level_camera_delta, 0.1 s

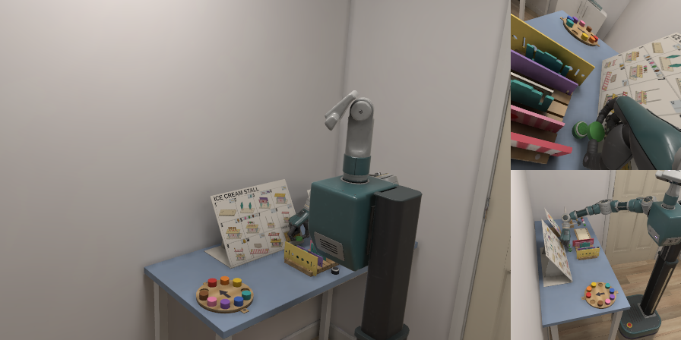R 222 869 1895, -1 100 -1, -89 -1 -45, 17, tips 18 25 107, 18 67 108, 7 45 62, -10 42 56, -22 42 51. Base. Camera 910, 1 28 96, 100 -4 0

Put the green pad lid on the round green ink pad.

R500509489500500500485t500507498i501492497m500500500r500499501l500500500 B500500500
